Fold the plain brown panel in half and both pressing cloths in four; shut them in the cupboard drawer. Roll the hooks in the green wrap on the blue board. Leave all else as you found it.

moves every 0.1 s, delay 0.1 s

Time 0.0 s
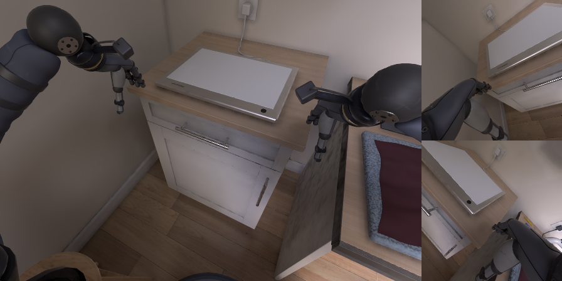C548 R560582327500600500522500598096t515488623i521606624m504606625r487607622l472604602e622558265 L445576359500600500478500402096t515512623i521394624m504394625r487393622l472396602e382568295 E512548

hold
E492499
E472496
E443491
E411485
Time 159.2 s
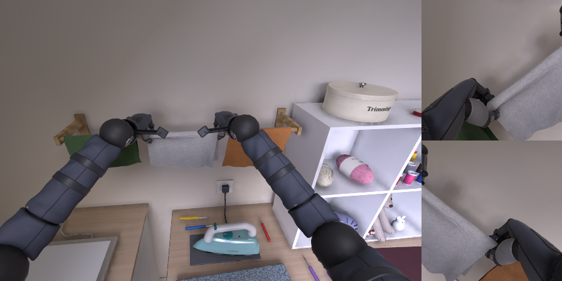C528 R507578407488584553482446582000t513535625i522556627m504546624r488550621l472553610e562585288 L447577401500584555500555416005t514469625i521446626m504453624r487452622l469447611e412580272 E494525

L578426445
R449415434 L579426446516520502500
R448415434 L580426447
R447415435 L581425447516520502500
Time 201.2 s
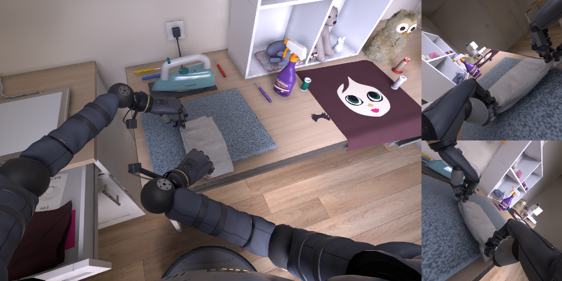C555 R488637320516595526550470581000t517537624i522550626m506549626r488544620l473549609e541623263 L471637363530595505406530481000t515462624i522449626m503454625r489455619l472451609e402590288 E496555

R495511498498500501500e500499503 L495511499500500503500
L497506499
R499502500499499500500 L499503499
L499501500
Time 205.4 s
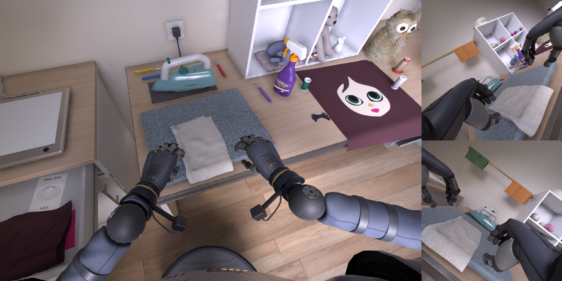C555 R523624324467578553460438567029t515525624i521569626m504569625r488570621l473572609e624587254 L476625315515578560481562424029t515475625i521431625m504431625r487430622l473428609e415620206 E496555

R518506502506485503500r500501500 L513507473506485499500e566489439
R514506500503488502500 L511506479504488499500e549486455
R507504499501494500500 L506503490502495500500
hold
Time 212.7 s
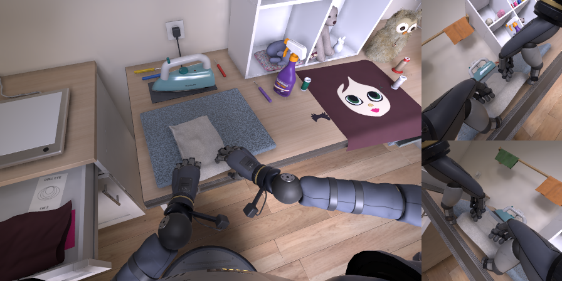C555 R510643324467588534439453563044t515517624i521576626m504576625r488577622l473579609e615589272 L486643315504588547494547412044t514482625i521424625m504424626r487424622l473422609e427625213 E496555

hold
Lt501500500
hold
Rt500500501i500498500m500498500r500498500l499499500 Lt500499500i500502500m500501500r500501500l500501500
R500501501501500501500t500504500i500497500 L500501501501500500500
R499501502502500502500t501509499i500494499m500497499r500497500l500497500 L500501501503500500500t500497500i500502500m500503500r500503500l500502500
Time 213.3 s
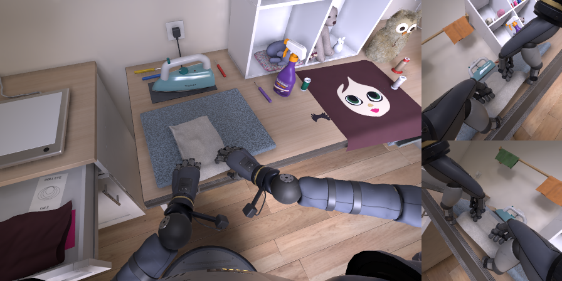C555 R510644324467588534439453563041t515519624i521575626m504575625r488576622l473578609e615590272 L486644315504588547494547412043t515482625i521425625m504424626r487424622l473422609e427625213 E496555

R499501502503501503500t501515497i500492498m500496499 L500501502504500500500t500495499m500502499r500506500l500506500
R499500502503501503500t500499500i500498500m500498500r500498500 L499501503505500500500t501489498i500505499m500503499r500506500
R499500502503500503500t500499500i500500501r500493500l500493500 L499501502505500500500t501483496i500509498m500505498r500505500l500505500
R499500502503500503500t500502500i500498500m500498500r500493500l500493500 L499500501504500499500t502479494i500512497m500506498
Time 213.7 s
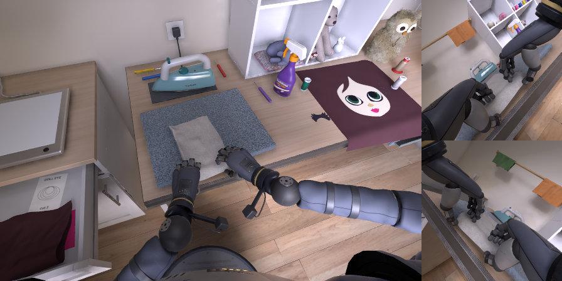C555 R509644325464585538441448562028t516527623i521570625m504572625r488573622l473575609e615592269 L486644316504585552494552415031t515474623i521429625m504428625r487430622l473428609e427625211 E496555

R499500501503500503500t501512497i499493498m500497499 L500500501504500499500t502481494i500511498m500507499r500503500l500503500
R499500501503500503500t501515496i499491498m500495499l500497500 L500500502504500500500t501487496i500508499m500506500r500503500l500504500
R499500501502500502500t501518494i500490497m500494498r500498500l500498500 L500500502503500500500t500495499m500505500r500504500l500505500
R499499502t501514495i500492498m500494499r500498500l500498500 L500499502t499500501r500505500l500505500
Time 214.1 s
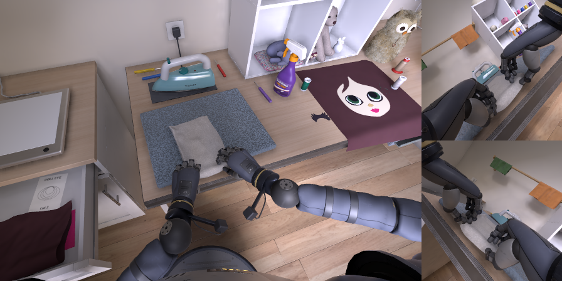C555 R509644326461582541443443559011t516539620i520562623m504568624r488567622l473568609e614595265 L486644317504582556494557418001t517454618i521440623m504436624r487434622l473432609e427624210 E496555

R499498502t501510497i500493498m500495499r500496500l500497500 L499499502t499502502i500502500m500503500r500505500l500505500
R499498501t501507498i500494499m500496500l500496500 L499498502t499503502r500504500
R498498502m500497500r500496500l500496500 Lt499502501r500503500l500503500
R498498502t500508497i500495499m500496500r500496500l500496500 L500499502t499500501i500502500m500502500r500503500
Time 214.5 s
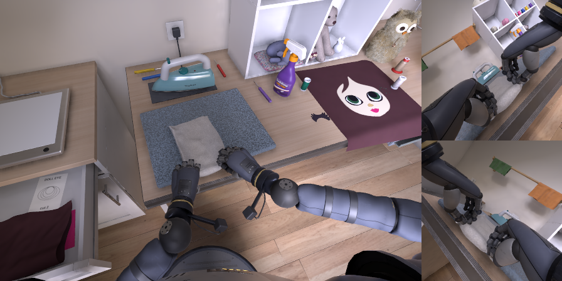C555 R508644326460582541443443559000t517547618i521556622m504562623r488563622l473564609e614595265 L486643317505582557494557418001t517456620i521442623m504439624r487439622l473438609e427624210 E496555

R498498502i499494499l500497500 L500499502t500494498i500504499m500503499l500502500
R499499502t501508497i499492498m500497499r500497500l500497500 L500498502t500492497i499505499m500504499
R499499502t501509496i499491497m500497499r500497500l500497500 L500498503t501486494i499507498m501505499r500501500l500502500
R499499501t502510496i500490496m500497499 L500498503t501485493i499508497r500501500
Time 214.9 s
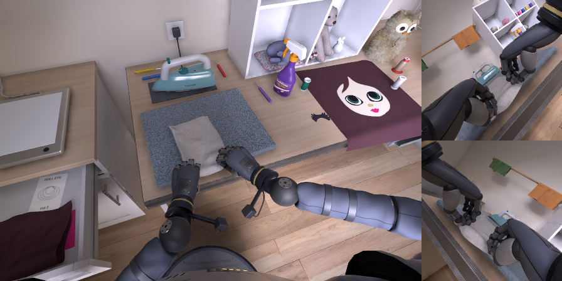C555 R508643327460582541443443559000t516548618i520557624m504559623r488558622l473560609e614595266 L486643318505582557494557418000t517456620i521444623m504442623r487442622l473440609e427625211 E496555

R499498501t502510496m500497500r500498500l500498500 L500498503t501484493i500508497m500504499r500502500l499502500
R499498502t502511495i500489496m500497499 L500499503i500508497r500502500
Rm500497499r500498500l500498500 Lt502489495i500510496m500503499r500502500l500502500
Rt502510496 Lt502490496i499511497m500502500r500502500l500502500
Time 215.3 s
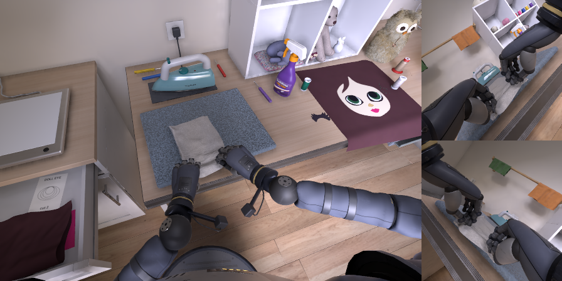C555 R508642327460582541443443559000t516550619i521557624m504556623r488556622l473558609e614595267 L486642318505582557494557418000t516451619i521443624m504445622r487444622l472442609e428625211 E496555

Lm500502500
Rt502511495i499488496m500497500r500499500 Lt502488495i499512496m500503500r500502500l500502500
Rt502512494i499487495l500499500 Lt502487494i500513495m500504499r500502500l500502500
Rm500497499r500499500 Lt503486494i500514495r500502500l500502500
Rt502513494i498486495m501496499r500498500l500498500 Lr500502500l500502500
Lt503486493m501503499
Li498515494m501504499r500502500l500502500
Ri499485494r500499500l500499500 Lt502486493
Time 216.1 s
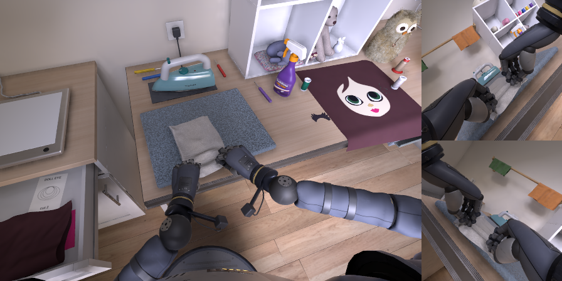C555 R508642327460582541443443559000t516550620i521557625m504555624r488553622l473555609e614595267 L486642319505582557494557418000t516450620i522444625m504448623r487448622l472447609e428625212 E496555

Rt502514493m500495498
Lt503485493
R500501499 Lt503485492
R501501498 L500500499i500516494m500504498r500501500
R501501496i499484494l500499500 Lt503485492l500501500
R502501496 L501501498
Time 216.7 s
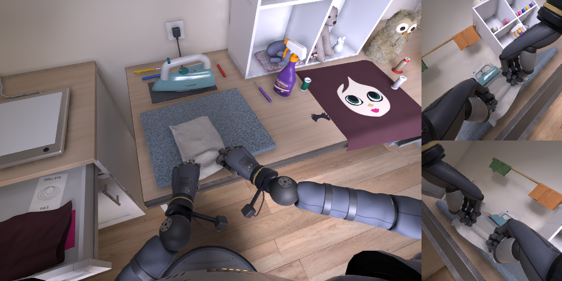C555 R508642326460582541443443559000t516551620i521556625m504555624r488552622l473554609e614595267 L486642318505582557494557418000t516450620i522444626m505449623r487450622l472448609e428625211 E496555

R501498497t502512494i499486494m500496498l499500500 L501499498t502487494i498514495m500503499l500499500
R501494498t501502499i499492497m500498499r500502500l499503500 L500494498t501497499i497508497m500499500r500497500l500497500
R500491499t500489503i499501499m500503501r500507500l500505500 L499490499t499511503i498499499m500493501r500492500l500493500
R500489499t500485504i499503500m500505502r500508500l501506500 L499490499t499515504i499496500m500492502r500492500l499492500
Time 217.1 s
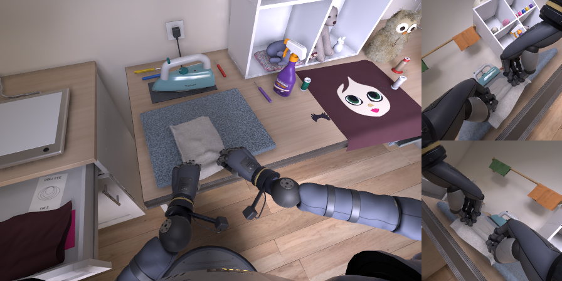C555 R508641325460582541443443559000t515549620i522556625m504554623r488553622l472555609e615594266 L486640318505582557494557418000t516451621i522444626m504448624r487449622l472446609e428625211 E496555

R502491498t500484503i500506500m500508501r500508500l500506500 L500492498t499516503i500495500m500491502r500491500l500491500
R503496497501500501500t500490502m500505501l500506500 L500496496501499500500
R503499497t500493501i500505500m500505500r500505500l500507500 L500499495502499500500t500507500i500495500m500495500r500494500l500494500
R503500497501500501500l500505500 L500500495l500496500e496498496
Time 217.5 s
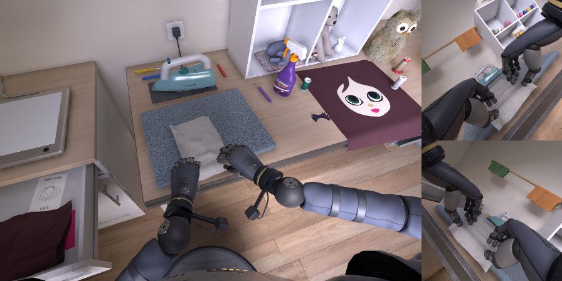C555 R509638324460581542444442559014t515532624i521561625m504561625r488562622l473563609e616592265 L486638316504582558495558419014t515468624i521439626m504439626r487439622l472436609e428625210 E496555

R503500497t500495500i500504500m500505500r500504500l500505500 L500500495501500500500t500505500i500495500m500495500r500495500l500495500e495498497
R503501497501500501500r500503500 L499500495501500500500e497498495
R503500497t500495500i500505500m500505500r500504500l500504500 L500500494502501500500t500505500i500495500m500495500r500495500l500496500e498498493
R504500497501500501500t500497500m500503500r500503500 L500500494
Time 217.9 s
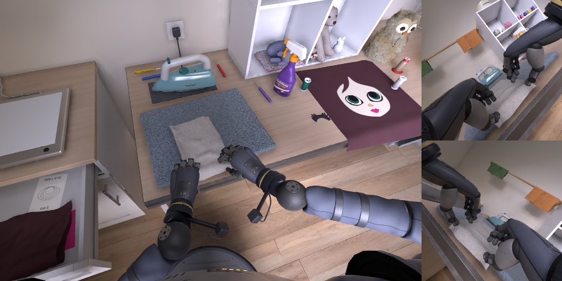C555 R511638323459580543445440558025t515527624i521566625m504567625r488567622l473569609e617593262 L486638314505580560494560420025t515473624i521433625m504433626r487433622l472431609e427624207 E496555

R504500497501500501500t500496500i500505500m500504500r500505500l500505500 L499500495501500500500t500504500i500496500m500496500r500496500l500496500
R503500497501500501500t500497500 L499500495501500500500
R502502497r500502500 L500502496501500500500
R501505498 L501506498l500499500
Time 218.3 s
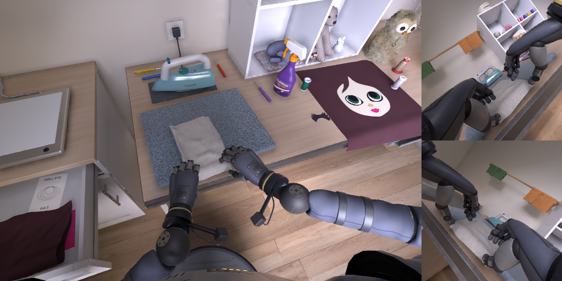C555 R512638322458579544445439557033t515523624i521571625m504571625r488572622l473574609e618593259 L486638312505579561494561421033t514477624i521429626m504429626r487429622l473427609e426623205 E496555

R500508500 L500508500
R500509501 L500508500
R500509500 L500509500
R500508499e498504498 L500509500
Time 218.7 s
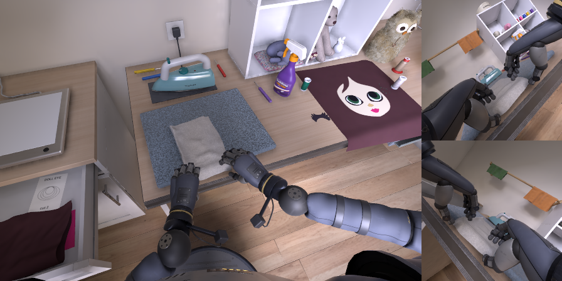C555 R512641322458579544445439557033t515523624i521571625m504571625r488572622l473574609e617595258 L486641312505579561494561421033t514477624i521429626m504429626r487429622l473426609e426623204 E496555

R500506500e498502500 L500506500
R500503500e499501500 L499503500
Re500500500
hold
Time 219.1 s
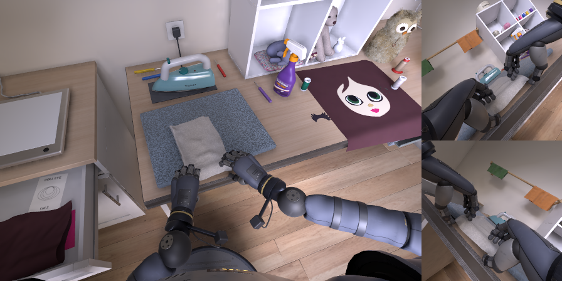C555 R512643322458579544445439557033t515523624i521571625m504571625r488572622l473574609e617596258 L486643312505579561494561421033t514477624i521429626m504429626r487429622l473426609e427622204 E496555

hold
R498499502497499497500t500498500i500501500m500501500r500501500l500501500 L500499502496500500500t501502500i500498500m500499500r500498500l500499500
R497498503495498494500t500497500i500502500m500503500r500503500l500502500 L501498504492501501500t501503500i500497500m500497500r500497500l500498500
R497497504493497493500 L501497505490502501500l500498500
R498497504492498492500t500497500i500503500m500503500r500503500l500503500 L501497505490503501500t500502500i500498500m500497500r500498500l500497500
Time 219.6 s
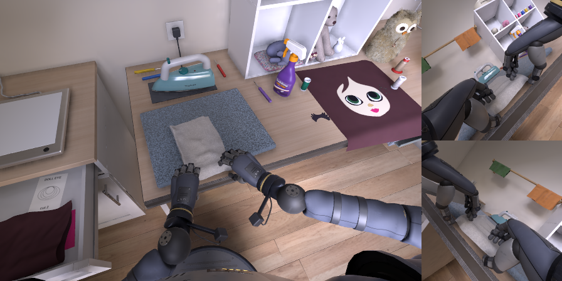C555 R511643322460582541442443559036t515521624i521572625m504572625r488573622l473575609e617593263 L486643313505582556494557418036t515479624i521428626m504428626r487427622l473425609e426623206 E496555

R498497503493498492500 L501497504490503501500
R497497502493497492500t500497500i500503500m500502500r500502500l500503500 L501497504490503501500t500502500i499498500m500498500r500498500l500498500
R497498503492497493500t500498500 L501498504490502501500t500502500
R497498503493498493500i500501500 L501498505490502501500i500499500l500499500
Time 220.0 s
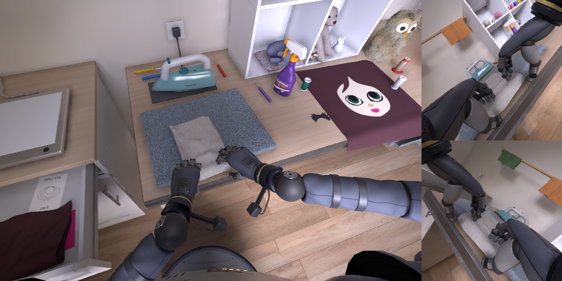C555 R511642323469590530434457562042t515518624i521575625m504575625r488576622l473578609e616586274 L486642314505590543489544411041t515481624i521425626m504425626r487425622l473423609e425625214 E496555

R498501502495499495500 L500500503
R499504500 L500503501498501500500
R500505499 L500506499
R500505499501500501500t500502500i500498500m500498500r500498500l500497500 L500506500i500501500m500501500r500502500l500502500
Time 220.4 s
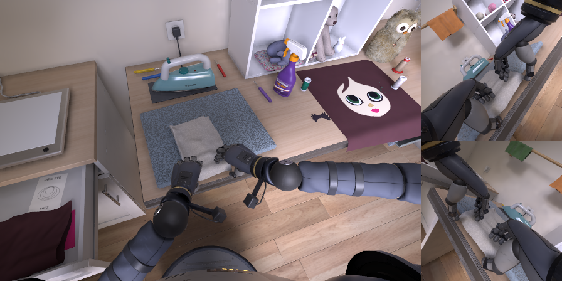C555 R510643324475594523430466563044t515517624i521576625m504576625r488577622l473579609e615582280 L487643315505594535487535407043t515482624i521424626m504424626r487424622l473422609e426626219 E496555

R499503501502500502500t501506500r500494500l500494500 L500504501502500500500t500495499i500503499m500502499r500507500l500506500
R499502502503500504500t500503500i500497500m500497500r500497500l500498500 L500502502505500499500t500497500i500504500m500504500r500504500l500503500
R499502502504500505500t500505500r500495500l500496500 L500501501506500499500t500495500i500503500m500502500r500504500l500504500e496498494
R499501501504500505500t501512497i500493499m500497499r500496500l500496500 L500501501506500499500t501488498i500506499m500503499r500503500l500503500
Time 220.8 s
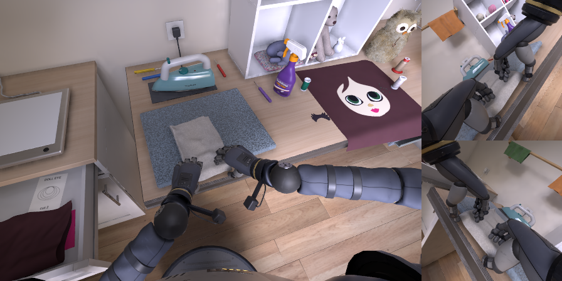C555 R510644324472593525431462562038t515521624i521574625m504574625r488573622l473575609e615584278 L487644315506592538487538409037t515479624i521427625m504426625r487429622l473426609e425626218 E496555

R499501502504500504500t500501500i500498500m500499500r500497500 L500501502506500499500t500500501i500501500m500501500
R499501502504500504500t501508498i500495499m500497499r500497500l499496500 L500501503506500499500t500493498i500505499m500504499r500504500l500504500
R498501501504500505500t501516496i499491498m500494499 L500501502506500499500t501484496i499510498m500506499l500504500
R498501500504500504500t502525492i499487497m500492498r500498500 L500500501506500499500t502475491i499515496m500508498r500503500l500504500
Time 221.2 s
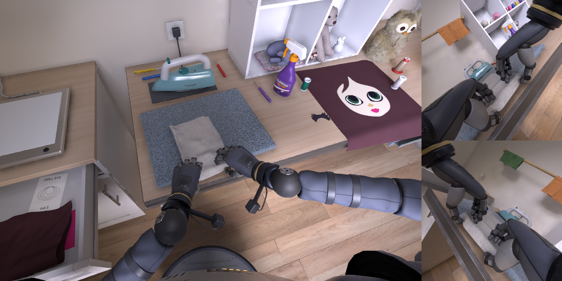C555 R509644325466589531434454560028t515527623i521570625m504571625r488569622l473571609e615588273 L487644316507589546488546412029t515474624i521431625m504429625r487432622l473429609e424625215 E496555

Ri500489497m500493498r500497500l500497500 Lm500507499r500503500l500503500
Rt501509497i500492498m500494499r500496500l500496500 L500501500t501491497i500509498m500506499r500504500l500504500
Rt499497502i500496500m500497501r500495500l500495500 Lt500501502i500505499m500503500r500504500l500504500
Rt499493504i500498501m500499502r500496500 L500501500t499505503i500504500m500502500r500504500l500504500
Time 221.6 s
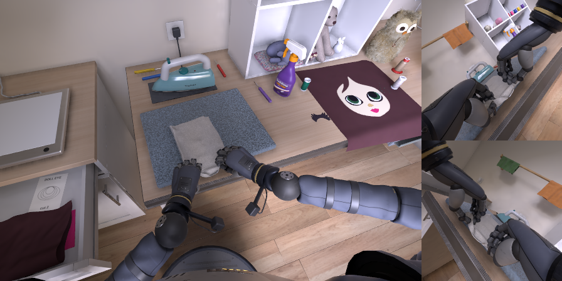C555 R508644325463586534436449558000t517548617i521561623m504563623r488564622l472566610e615591270 L487644317508586551488551415001t517454618i521439623m504437624r487437622l473435609e425625213 E496555

Rt499491504i500499501m500499501r500496500l500496500 Lt499507503i500503500r500503500l500503500
Rt499492504i500500501r500497500l500497500 Lt499507503i500502501m500501501r500503500l500503500
Rr500497500l500497500 Lt499506502i500501500
Rt499497501 Lr500502500l500502500
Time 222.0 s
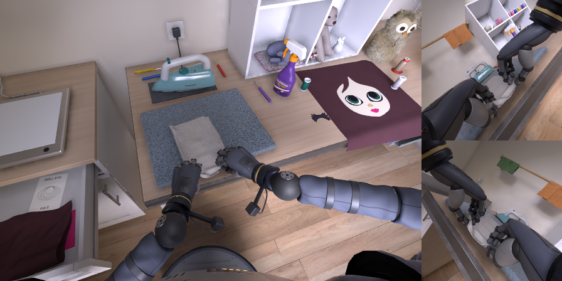C555 R508644325463586534436449558006t516540622i521560624m504563624r488560622l472562610e615591270 L487644317508586551488551415007t516461621i521440624m504438624r487441622l473439609e425625213 E496555

Rm500498500r500498500l500498500 Lt499503501m500501500
Rt500498501 Lt500503501
Rt500497501i500501500 Lt500503501i500500501
Rm500499501 Lm500500501
Lt500502501i500499501
Rt500499500 Lr500501499l500501500
Rt500499500 Lr500502499
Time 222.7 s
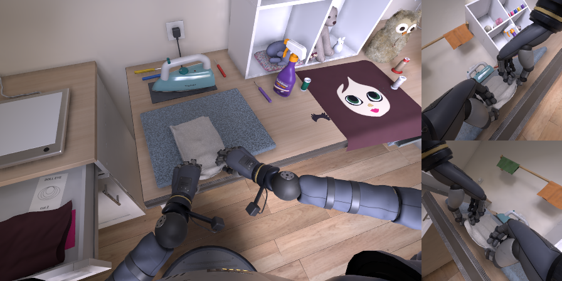C555 R508644325463586534436449557012t515534624i521561625m504562625r488558622l472559609e615591270 L487644317508586551488552415014t515468624i521440625m504438625r487443622l473441609e425625213 E496555

R500503501499500500500i500501501 Li501500500m500501500l500501500
hold
R500502502496500497500t500498500i500501500m500501500r500501500l500502500 L500502502495500501500t500501500i500499500m499500500r500498500l499498500
R499501502494500494500t500498501m500501500r500504500l500504500 L500501503491500502500i500498500m499500500r500495500l500495500
R498501503493500492500t500497501i500501500r500505500l500506500 L500500504489500502500i500498500m500499500r500494500l500493500
R498501503492501492500t500499500r500500499l500501500 L500500503489500501500t500499500i500499500r500499500l500499500
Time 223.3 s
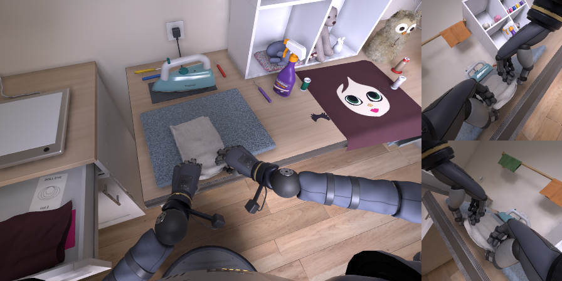C555 R508644326466589531434454559014t515533624i521562625m504562625r488559622l472561609e614589275 L487644317507588546487547412015t515469624i521439625m504438625r487442621l472440609e425625216 E496555

R498500502492501492500t501509497i500496499m500499500r500496500l500497500e494482526 L500500503490500501500t500493498i500503499m500501500r500504500l500504500
R499500502493500492500t502518495i500492498m500497500 L500500503490500502500t501485495i500508498m500503499
R498500503493499492500t503525491i500487496m500495499 L500499504489500502500t502477491i499512496m500506498
R499500502493500493500t502519492i499488496m500495499l500499500 L501499503490500501500t502479491i499513495m500506498
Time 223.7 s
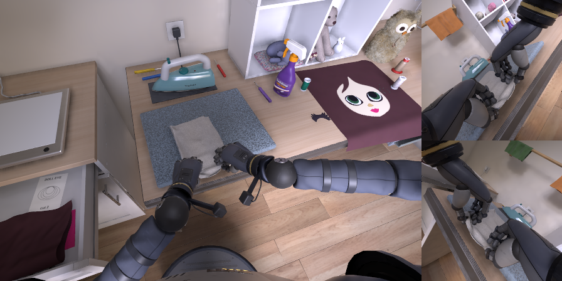C555 R508643326476594522430467564005t516540622i521560625m504560624r488558622l472561610e612582284 L487643318505594533487534407007t516462622i521440625m504439624r487442621l473440609e427627223 E496555

R500501501t501516493i499488496m500495499r500499500l500498500 L501500501494500501500t502485493
R500502500498500498500t501515493r500498500 L500501500t502485493l500501500
R501502500t501513494l500498500 Lt502485493i500513495m501505498r500501500
Rm500495498r500498500l500498500 Ll500502500
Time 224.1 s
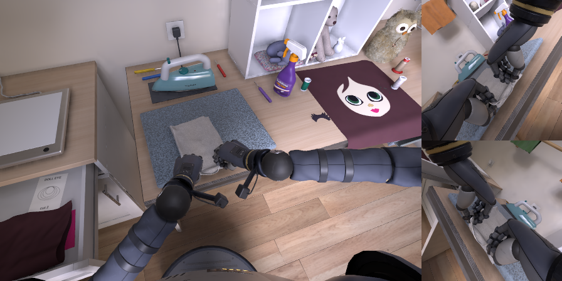C555 R507642326481597516428475565000t516546621i520559625m504558624r488557622l472559610e610578289 L487643318504597525487525404000t516456620i521441624m504441624r487443621l473441609e429627227 E496555

R500502501 Lt502484493m501506498
Rt502514493i500487495m501495498 L500501501r500501500
Rt502516492m501494498l500499500
R500501501i499486495 L500500501i498514495m500506498r500501500e497500504
Rr500499500 L500500501e494499507
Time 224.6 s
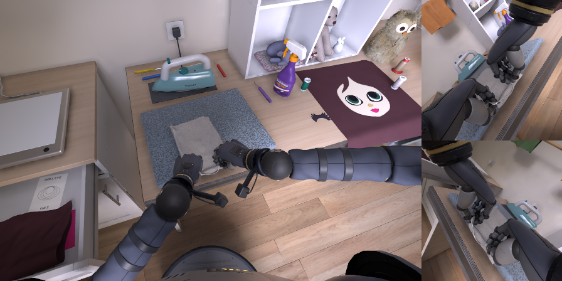C555 R507642326482597516428476565000t517546621i521558625m504558624r488555622l472557610e610578289 L487643318504597525487525404000t517455621i522441625m505441624r487445621l473443609e429627227 E496555

R499501501t502517492 Lt502484492l500501500e493499507
Rl500499500 Lt502483492i500515495m500506498r500501500
R500501501i500486495m500494498r500499500
hold
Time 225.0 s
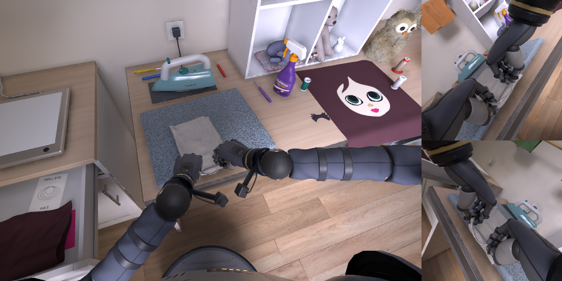C555 R507642326482597516428476565000t516545621i520558625m504557624r488554622l472556610e610578290 L487642319504597525487525404000t516456621i521441625m504442624r487445621l473444609e427627230 E496555

Rt502518492 Lt502482492i498515494m500506498r500501500l500501500
R500501501501500500500i499486494r500499499l500499500 L500500501
R501498501502500502500 L500497500503500499500
R501496501504500504500t502518491i498485494m501494497r500499500 L500494500505500499500t502481491i499516494m500507497r500501500l500501500
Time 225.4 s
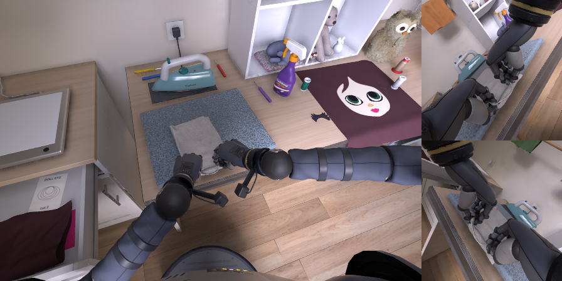C555 R507642326481597517428475565000t517546621i522557625m504556624r488553621l472555610e610578290 L487642319504597525487525404000t516456621i520442625m504442625r487447621l473445609e427627230 E496555

R500494500505500505500 L499492499506500499500
R500493499505500506500t502518491 L500491499507500499500
R501493500507500508500 L500491499510500499500i500517494
R501494500508500509500 L499490500512500498500r500501500
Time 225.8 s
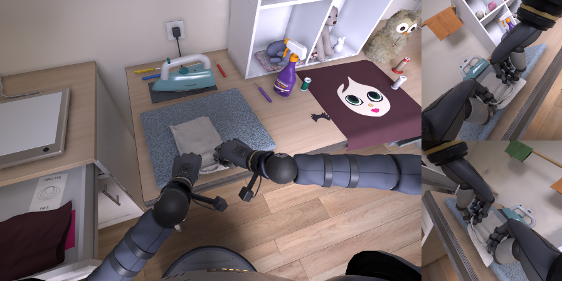C555 R507639327474594524431465563000t516546621i521557625m504556624r488552622l472554610e612580285 L487638319505594535487535407000t515456621i520442626m504443624r487447621l473446609e426627226 E496555

R501494500508500509500 L499489500513500498500l500501500
R500493500509500510500 L499489501513500498500t503480490i500517493
R500494500509500510500 L499490500513500498500
R501494500509500510500m500494498 L499490500513500498500e495497486
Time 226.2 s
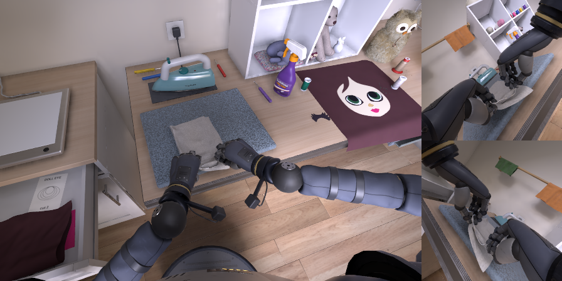C555 R507636327461585535437448557000t516547621i521557625m504556624r488552622l472554610e615586275 L487634320508585551488552415000t516456622i521442626m504443624r487448621l473446609e424626220 E496555

R501494500509500510500 L499490500513500498500m501507497e497497487
R500495499508500509500e497521471 L499491500512500498500e500498487
Rl500499500e497513483 L499495500507500499500e501499492
R500499500r500499500 L500498500e501499497
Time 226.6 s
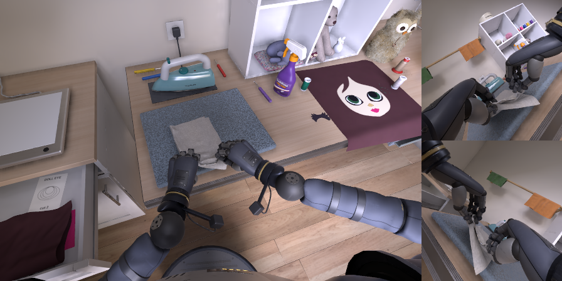C555 R507633327451575544444434550000t516546621i521558625m504556625r488552622l472554610e615595263 L486629320510575566490566426000t516456622i521442626m504443624r487448621l473447609e422624215 E496555

Le501499500
hold
hold
R500500500501501501500
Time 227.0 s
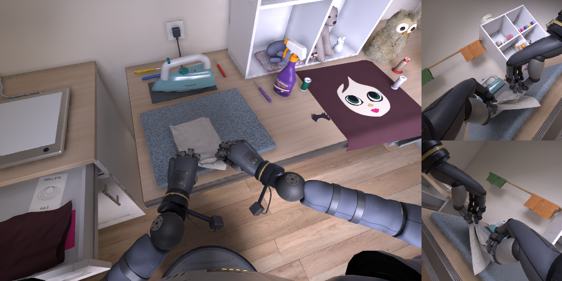C555 R507634327450575544445433550000t516546621i521558625m504556625r488551622l472553610e615596261 L487629320510574566490567426000t516456622i521442626m504443624r487448621l473447609e423624214 E496555

R500501499t502514493i499487495m500495498r500502500l500502500
R500502499501500501500t500501499i500495498m500500499r500506500l500506500 L500499500
R500502499501500501500t499490503i500501500m500504501r500509500
R501502499501500501500t499482503i500508500m500510501r500511500l500507500 L500499500
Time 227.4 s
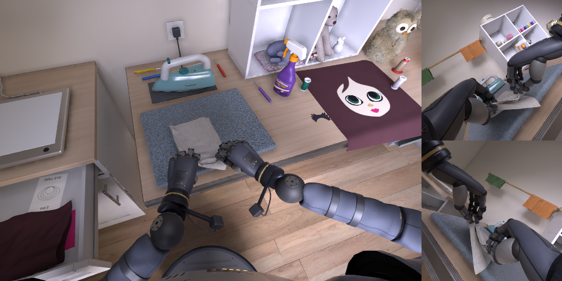C555 R507634327450573546446432549000t516545621i521557625m504556624r488555622l473557609e614598259 L486629320510574566490567426000t516456622i521442626m504443624r487448621l473447609e423624214 E496555

R501502499502500502500t500485503i500505500m500506501r500505500l500506500 L500499500
R500501497502500503500t500486501i500510500m500509500r500509500l500508500 L500498500
R500500494503500503500t500496500i500503500m500503500r500503500e493514477 L500497500
R499499493504500504500t500493500i500508500m500508500r500509500l500509500e486520468 L500497500
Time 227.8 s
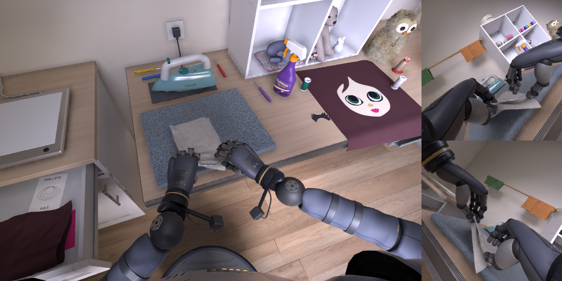C555 R507634326447570548448429548024t515527625i521566625m504566625r488566622l473566610e612602253 L487628320510575566490567426000t516456622i521442626m504443624r487448621l473447609e423624214 E496555

R499500494503501504500t500498500i500503500m500503500r500503500l500505500e476527455 L500497500
R499499494503501504500t500492500i500508500m500508500r500508500l500509500e459533443 L499496501
R502501494503501503500t500497500i500503500m500503500r500503500l500504500e447532437 L499496501
R503506495503502502500t500494500i500506500m500506500r500506500l500506500e452523451 L499497501
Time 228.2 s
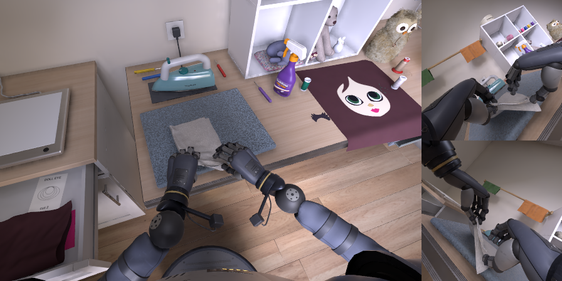C555 R506634323443565551453424544036t515521624i521573625m504573625r487573622l473575610e602612235 L486627320510575566490567426000t516456622i521442626m504443624r487448621l473447609e422625215 E496555

R501506497502502502500i500503500m500503500r500503500e465513470 L500497500
R497504498502502502500t500495500i500504500m500504500r500505500l500504500 L500497501
R496503498503501502500l500503500 L500497501
R496503498503501502500t500496500i500503500m500503500r500504500l500503500 L499497501
